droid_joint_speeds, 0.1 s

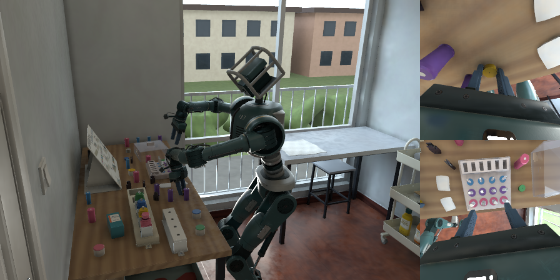R joints 73 69 -67 118 -105 90 26, 444 -317 200, 26 -4 -96, 33 -94 13, 62. L joints 75 4 -101 74 88 -84 41, 409 -16 17, -20 11 -97, -51 -86 0, 29. Torso joints 372. Base. Camera 431 1626 853, -9 -94 -32, -100 10 1

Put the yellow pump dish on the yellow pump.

[0.00, 0.00, 0.00, 0.00, 0.00, 0.00, 0.00, 0.43, 0.04, 0.02, 0.03, 0.05, 0.02, -0.04, 0.02, 0.86, 0.001, 0.000, 0.000, 0.00]
